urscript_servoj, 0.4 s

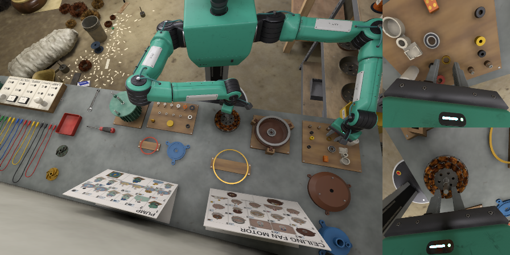R joints 105 12 -103 115 -81 75 31, 417 44 920, 0 0 -100, 93 -36 0, 25. L joints 103 77 -118 92 -88 74 -32, 529 571 825, 0 0 -100, -72 -69 0, 31. Torso joints 562. Base. Camera 864 -38 1810, -38 -11 -92, -2 99 -12
servoj([1.8293, 0.2160, -1.7902, 2.0024, -1.4093, 1.3164, 0.5376]) # right
rq_move(198) # right
servoj([1.7974, 1.3493, -2.0641, 1.6129, -1.5328, 1.2915, -0.5612]) # left
rq_move(183) # left
set_torso([0.562])
set_base([0.000, 0.000, 0.0000])

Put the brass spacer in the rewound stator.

servoj([1.7810, 0.1996, -1.8517, 2.0008, -1.4832, 1.2659, 0.5579]) # right
servoj([1.7956, 1.3490, -2.0649, 1.6128, -1.5332, 1.2890, -0.5609]) # left
set_torso([0.563])
